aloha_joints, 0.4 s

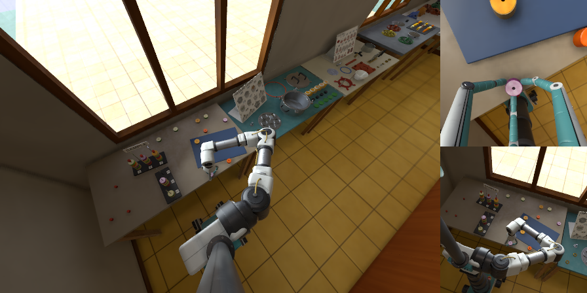R joints 69 55 -92 119 -110 79 38, 363 -175 14, 0 0 -100, -88 -47 0, 37, tips 0 -25 200, 21 13 199, -22 13 199. Torso joints 445. Base. Camera 34 -45 1092, 40 -26 -88, -55 -83 0
[1.211, 0.966, -1.612, 2.071, -1.925, 1.382, 0.657, 0.21, 0.000, -0.025, 0.200, 0.021, 0.013, 0.199, -0.022, 0.013, 0.199, 0.445, 0.000, 0.000, 0.000]

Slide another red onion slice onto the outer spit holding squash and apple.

[1.228, 0.960, -1.600, 2.085, -1.907, 1.406, 0.671, 0.11, 0.000, -0.017, 0.197, 0.012, 0.006, 0.196, -0.011, 0.007, 0.196, 0.445, 0.000, 0.000, 0.000]
